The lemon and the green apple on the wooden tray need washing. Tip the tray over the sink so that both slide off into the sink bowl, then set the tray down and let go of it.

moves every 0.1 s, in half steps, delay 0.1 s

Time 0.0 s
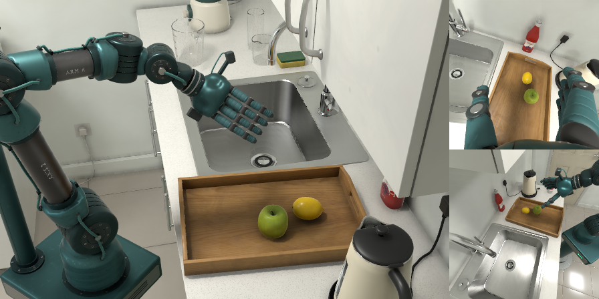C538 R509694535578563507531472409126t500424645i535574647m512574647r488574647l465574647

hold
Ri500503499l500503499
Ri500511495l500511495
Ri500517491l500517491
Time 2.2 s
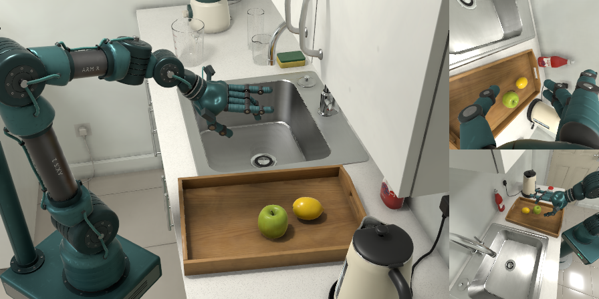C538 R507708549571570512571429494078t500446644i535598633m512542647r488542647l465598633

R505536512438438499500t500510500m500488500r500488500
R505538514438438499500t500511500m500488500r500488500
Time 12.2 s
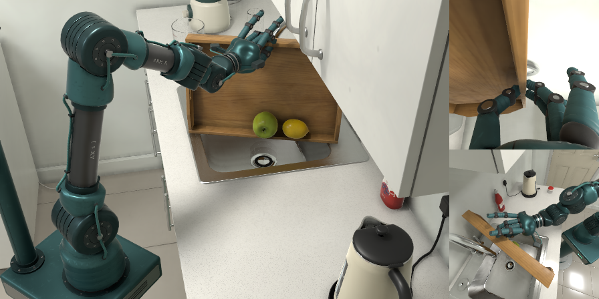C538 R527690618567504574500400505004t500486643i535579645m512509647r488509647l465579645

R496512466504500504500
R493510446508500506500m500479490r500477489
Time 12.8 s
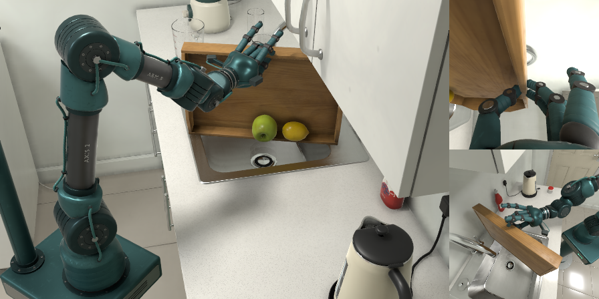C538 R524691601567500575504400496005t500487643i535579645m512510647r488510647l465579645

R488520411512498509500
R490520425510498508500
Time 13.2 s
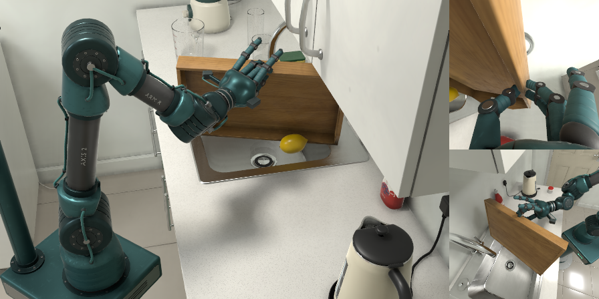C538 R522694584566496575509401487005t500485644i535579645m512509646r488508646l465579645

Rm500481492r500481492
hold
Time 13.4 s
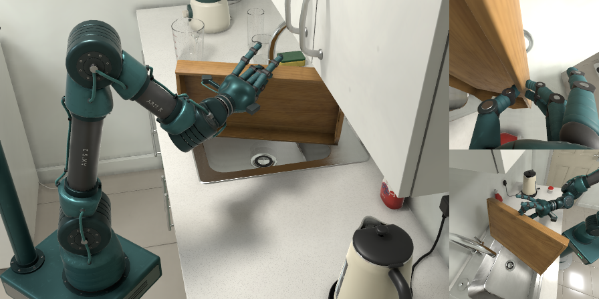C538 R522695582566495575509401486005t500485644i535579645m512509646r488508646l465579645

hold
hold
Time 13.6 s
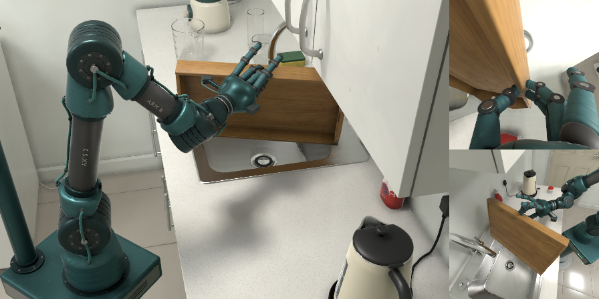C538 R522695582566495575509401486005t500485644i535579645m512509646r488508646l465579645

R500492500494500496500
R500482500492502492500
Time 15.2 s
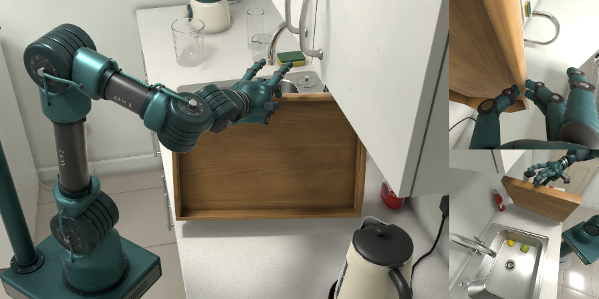C538 R524682533551542575506411545005t500485644i535579645m512508647r488508646l465579645

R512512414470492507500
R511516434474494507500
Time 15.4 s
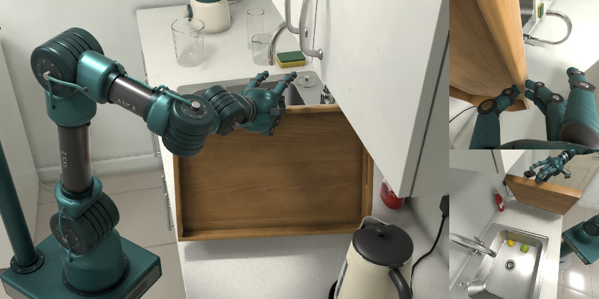C538 R526683523548551571506417555005t500484644i535579645m512508646r488508646l465579645

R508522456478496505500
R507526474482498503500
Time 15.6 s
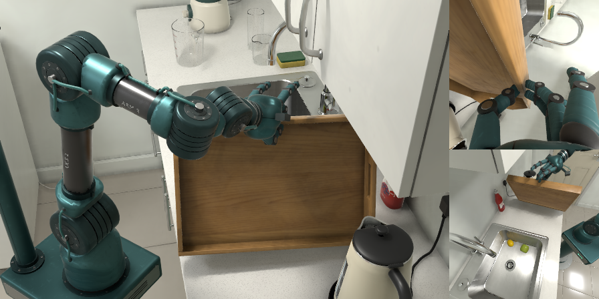C538 R527686517546557568506422562005t500484644i535579645m512508646r488507646l465579645

R502526496486500501500
R499524516488500499500
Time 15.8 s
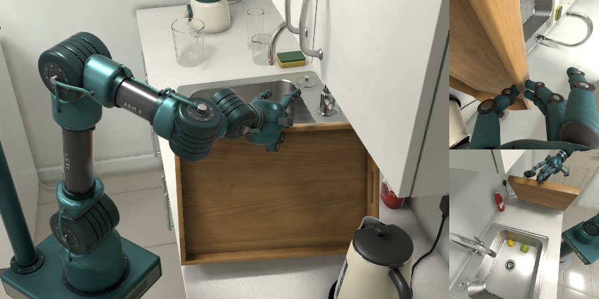C538 R527689514545561565507425566005t500484645i535579645m512508646r488507646l465579645

R494522534488500497500m500483492r500484493
R494520546486500497500
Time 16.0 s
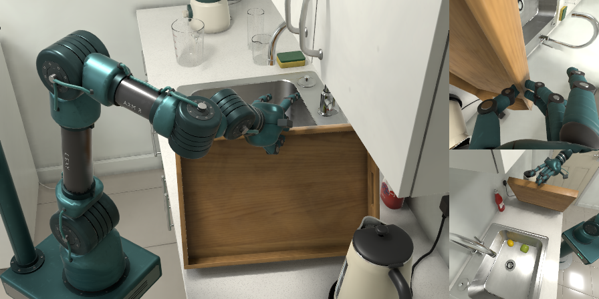C538 R527692517546563563506427568006t500483645i535579645m512508646r488507646l465579645

R491524554486498495500
R491528558484498495500
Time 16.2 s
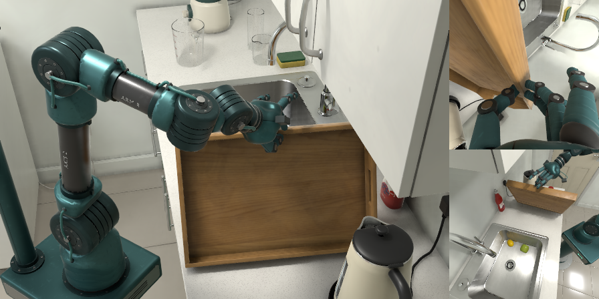C538 R527694522546565561505430571006t500483645i535579645m512508646r488507646l465579645

R491536568482498495500
R490544574482498493500
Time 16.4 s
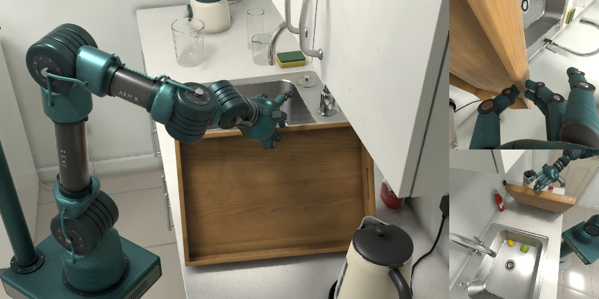C538 R526697528547566558503433574006t500484645i535579645m512509646r488508646l465579645

R491552572480496491500t500533479
R491558564480496491500
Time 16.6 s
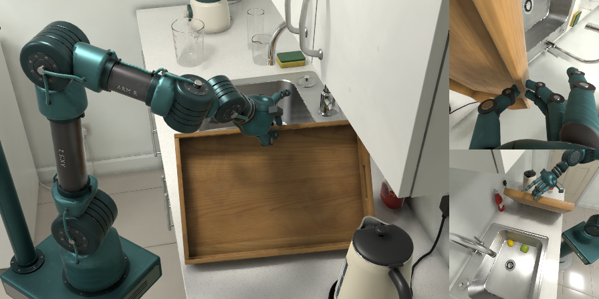C538 R525702536549568555500437578005t500485644i535579645m512509646r488508646l465579645

R493570554478496493500t500531480m500481491r500481491
R496578542478496493500
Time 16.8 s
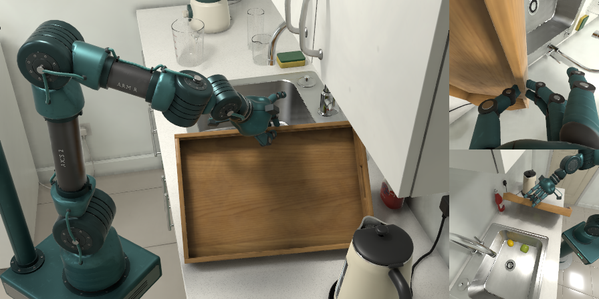C538 R524708542550570552497442582005t500486644i535579645m512510646r488509647l465579645

R498586534476496495500
R496594532472498495500t500528482m500478490r500478490
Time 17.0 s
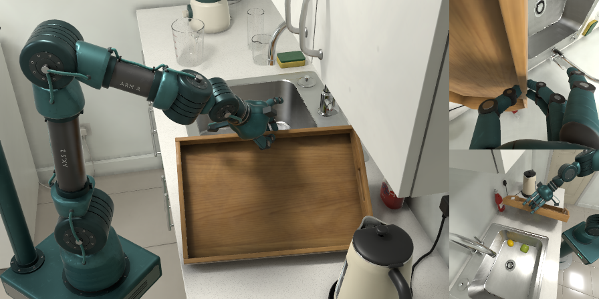C538 R524716546551572547493448585005t500488643i535579645m512511647r488511647l465579645

R496598532466498496500
R496602534462498496500
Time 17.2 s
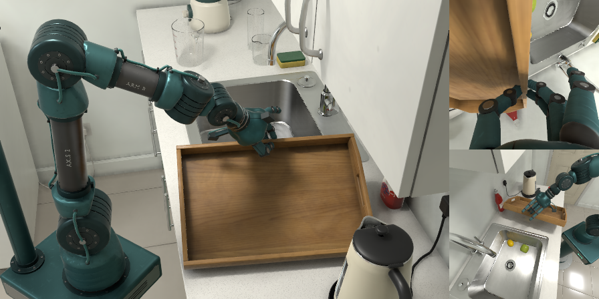C538 R524725550552575541492457590005t500488643i535579645m512511647r488511647l465579645

R496602534460500496500m500477489r500476489
R496598534462500496500
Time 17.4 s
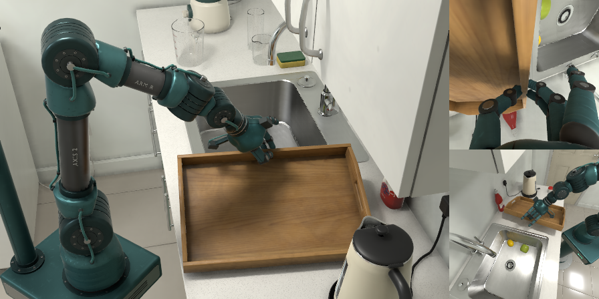C538 R524736553553579532490469595004t500488642i535579645m512511647r488511647l465579645

R497586526466500496500
R497572520470502499500
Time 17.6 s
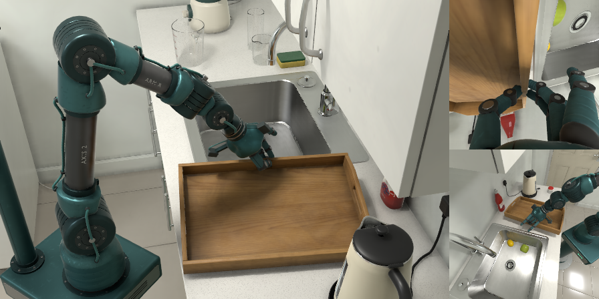C538 R524746556554581522489481598004t500488642i535579645m512511647r488511647l465579645

R497560514476502499500
R500550510480500499500
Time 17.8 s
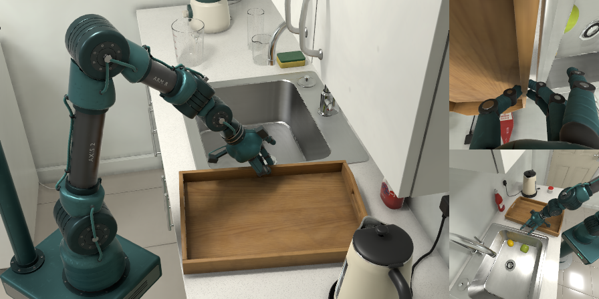C538 R523753558555583513490491599004t500488642i535579645m512511647r488511648l465579645

R500536506486500497500
R498522504490502500500
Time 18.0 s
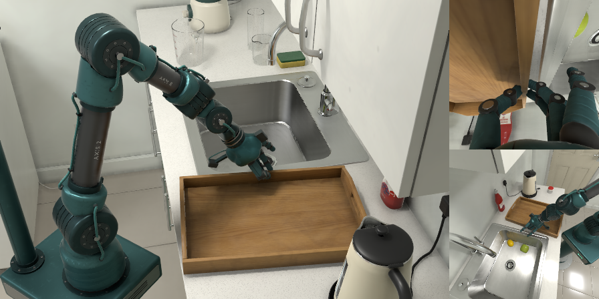C538 R523757559555583509489497599004t500489642i535579645m512511647r488511647l465579645

R498520504t500525486m500476487r500475486
R498518504496500502500
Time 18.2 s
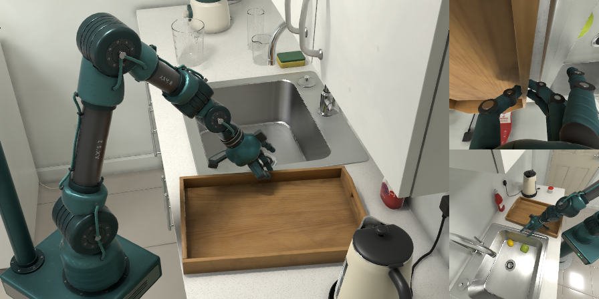C538 R523757559556582506490499599004t500488642i535579645m512511647r488511647l465579645

hold
hold
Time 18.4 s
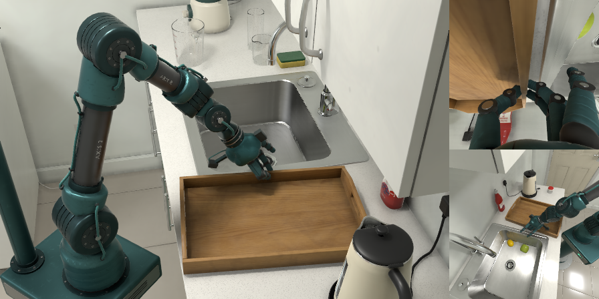C538 R523757559557582506490500599004t500488642i535579645m512510646r488510647l465579645

R500522502t500520491m500482492r500482492
R502524502t500507498m500494498r500494498
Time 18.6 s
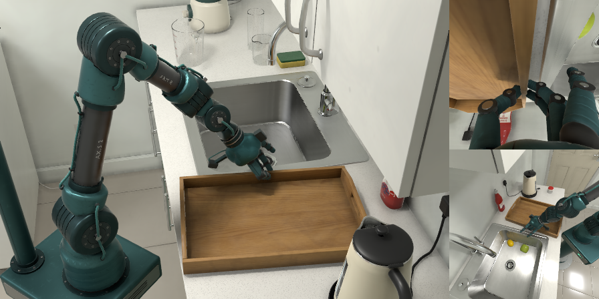C538 R523757559557582506490500599004t500488642i535579645m512510646r488510647l465579645

R502524502t500500499m500500501r500501500
R502516502500500502500t500500499m500501500
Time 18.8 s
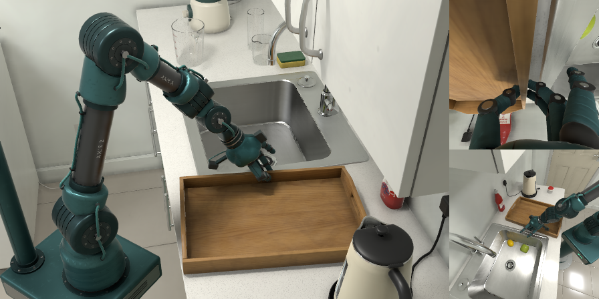C538 R524759559556582506490500599006t500486643i535579645m512510646r488510647l465579645

R498506500t500500499m500501500r500501500
R494498500m500501499r500501500
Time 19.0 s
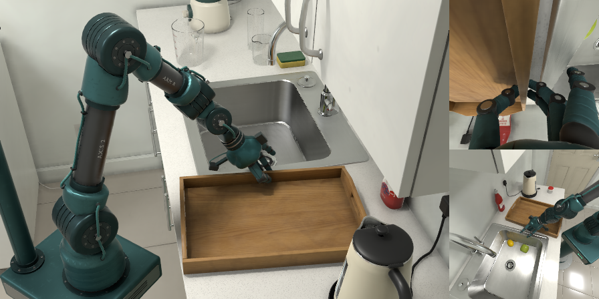C538 R524760559556583506490500599008t500485643i535579645m512512647r488511647l465579645

R488486499t500499500m500503500r500503500
R482474499i500502499m500502500r500502500l500502499
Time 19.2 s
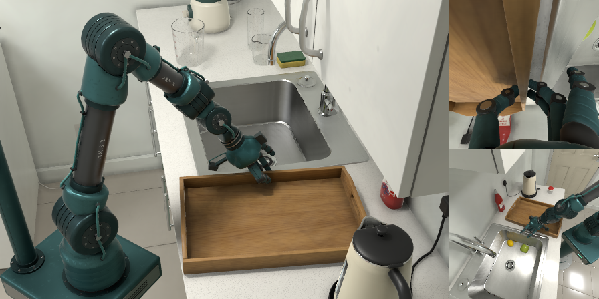C538 R523760559556583506490500599010t500484643i535579645m512512647r488512647l465579645

R470454497t500495500i500504498m500505500r500505500l500504498
R458438496t500489501i500513492m500509500r500510500l500513492
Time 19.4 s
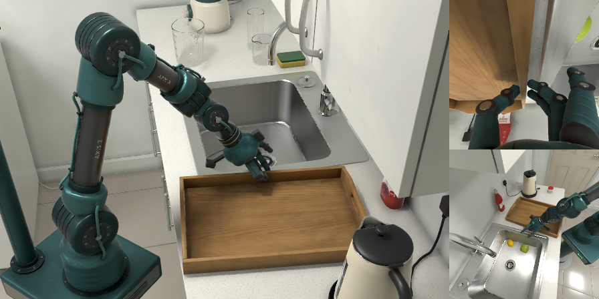C538 R521757559556583506490500599012t500483643i535580645m512514647r488514647l465580645

R446420495t500486501i500517489m500512500r500512500l500517489
R438410495t500485501i500516489m500513500r500513500l500516489
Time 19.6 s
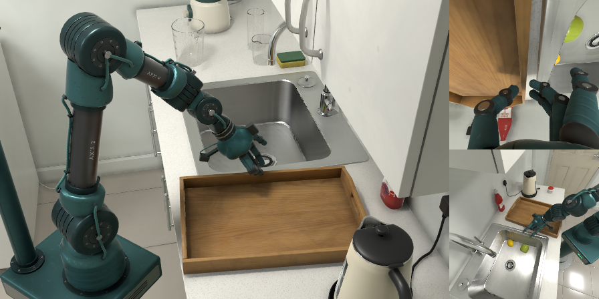C538 R516750559556583506489500599022t500479643i535587641m512519647r488519647l465587641

R438408493t500486501i500511492m500512500r500512500l500511492
R442412495i500507495l500507495
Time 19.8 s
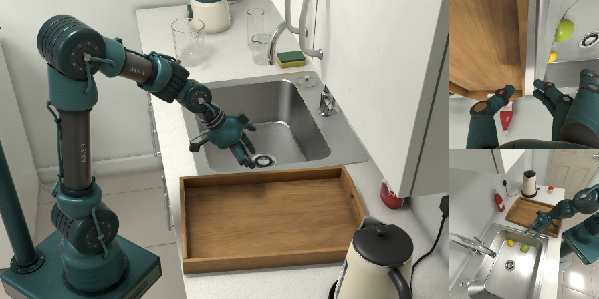C538 R510740558556583506489500599037t500471644i535597634m512527647r488527647l465597634

R452428496t500495500
R464444496l500502498
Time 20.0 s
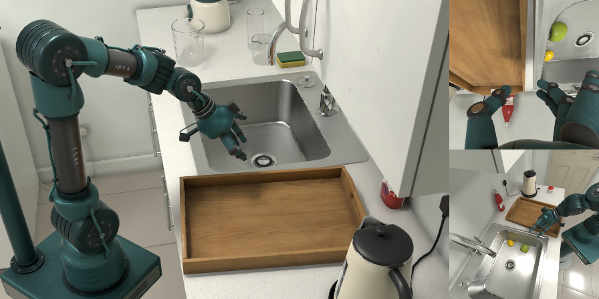C538 R504732557556583506489500599048t500466645i535602630m512532647r488532647l465602630

R480470499i500501499
R492488500i500502498l500502498
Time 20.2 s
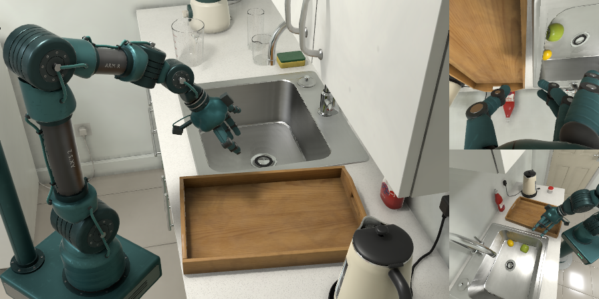C538 R501727557556583506490500599050t500465644i535601631m512533647r488533647l465601631

Rl500503497
hold
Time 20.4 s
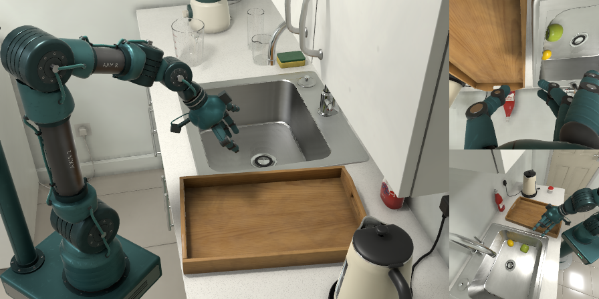C538 R500726557556583506490500599050t500465644i535601631m512533647r488533647l465600631

Ri500503497
hold
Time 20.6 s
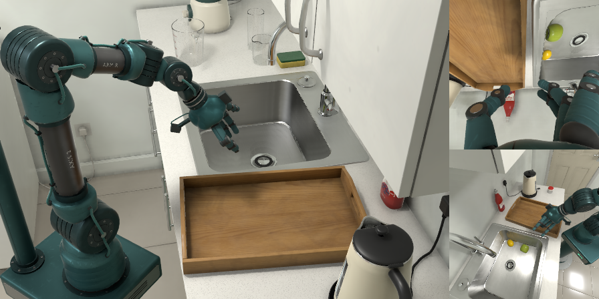C538 R500726557556583506490500599050t500465644i535600631m512533647r488533647l465600631

hold
hold
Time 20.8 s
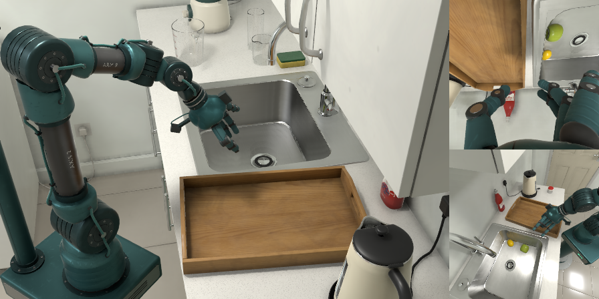C538 R500726557556583506490500599050t500465644i535601631m512533647r488533647l465600631

hold
hold
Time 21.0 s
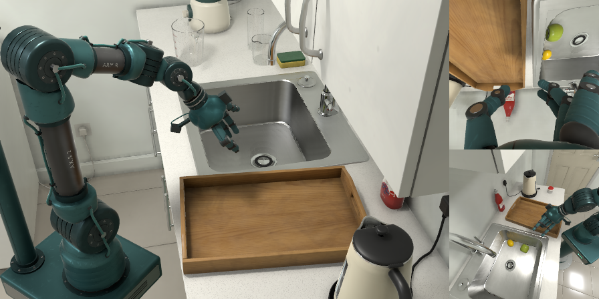C538 R500726557556583506490500599050t500465644i535601631m512533647r488533647l465600631

done
